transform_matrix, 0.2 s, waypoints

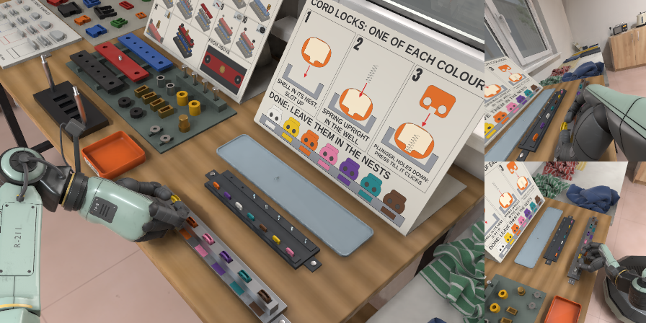R 610 142 45, 78 -27 -56, -33 -94 0, 7, tips 22 37 128, 24 73 130, 8 53 84, -14 50 74. Base. Camera 162 -255 713, 62 36 -70, 49 -87 -1
matrix: 0.531 -0.328 0.781 0.610 -0.184 -0.945 -0.271 0.142 0.827 0.000 -0.562 0.045; gripper: 0.007; thumb: 0.022 0.037 0.128; index: 0.024 0.073 0.130; middle: 0.008 0.053 0.084; ring: -0.014 0.050 0.074
base: 0.000 0.000 0.000

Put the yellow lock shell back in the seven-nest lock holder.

matrix: 0.531 -0.332 0.780 0.609 -0.187 -0.943 -0.275 0.143 0.827 0.000 -0.563 0.042; gripper: 0.005; thumb: 0.022 0.038 0.128; index: 0.024 0.072 0.130; middle: 0.008 0.053 0.083
base: 0.000 0.000 0.001
